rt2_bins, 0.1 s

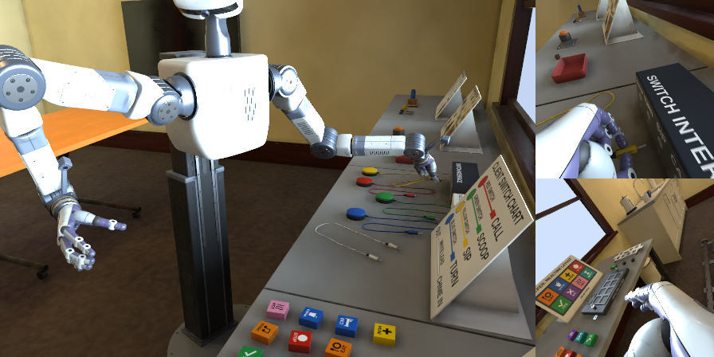R 207 -467 195, 81 50 -31, 52 -86 -5, 96, tips 15 -12 123, 21 106 124, 4 106 125, -13 107 122, -28 104 102. L 413 730 31, 40 23 -89, 49 -87 0, 0, tips 17 -35 106, 19 -56 108, 7 -45 63, -10 -43 56, -22 -42 51. Base. Camera 1021 -786 620, -66 66 -35, 71 70 -3

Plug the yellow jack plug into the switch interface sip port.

0 128 128 128 128 128 128 0 128 128 128 128 128 128 128 128 128 128 128 128 128 128 128 130 129 128 127 129 128 255 128 128 128 128 128 128 128 128 128 128 128 128 128 128 128 128 128 128
